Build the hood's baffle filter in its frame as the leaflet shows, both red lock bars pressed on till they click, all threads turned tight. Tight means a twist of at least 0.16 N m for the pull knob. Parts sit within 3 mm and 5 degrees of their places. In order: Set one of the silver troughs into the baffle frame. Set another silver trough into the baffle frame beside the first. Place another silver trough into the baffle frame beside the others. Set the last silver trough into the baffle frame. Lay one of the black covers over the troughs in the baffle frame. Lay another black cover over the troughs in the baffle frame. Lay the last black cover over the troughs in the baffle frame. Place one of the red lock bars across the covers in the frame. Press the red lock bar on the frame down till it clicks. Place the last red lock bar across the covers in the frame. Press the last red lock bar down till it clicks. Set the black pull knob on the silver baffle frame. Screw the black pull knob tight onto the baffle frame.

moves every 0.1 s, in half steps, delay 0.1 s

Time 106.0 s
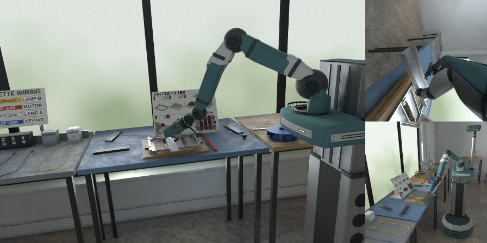C515 R475619586479576561404495474022t515520624i516570626m507545563e554501546

R437502597501510502500
R437504597501510502500
R441510589501508502500
R447520578501506502500
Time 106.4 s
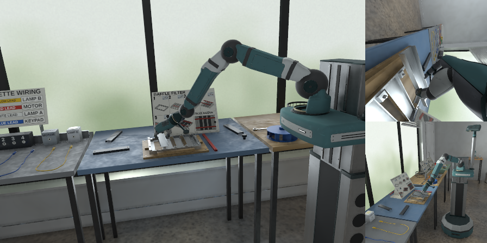C515 R461620608485576563402495482022t515520624i516570626m507545563e550517555

R466532548501504502500
R485536520
R494524502
hold
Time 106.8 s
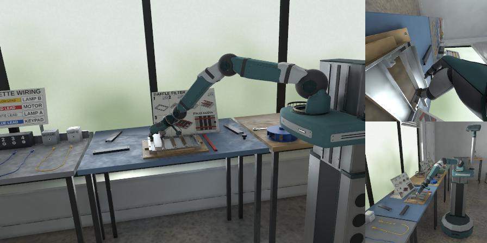C515 R456626617486576563401495485022t515520624i516570626m507545563e548527558

hold
hold
R500500497
R502502499
R506506501
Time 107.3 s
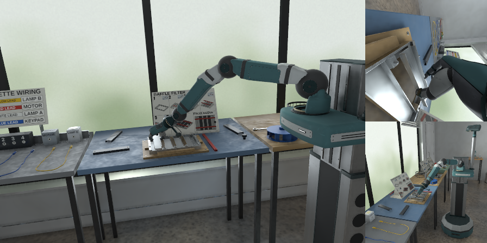C515 R456627617486576563401494485022t515520624i516570626m507545563e548527558

R504510502
R503510500
R500508500
R500506497
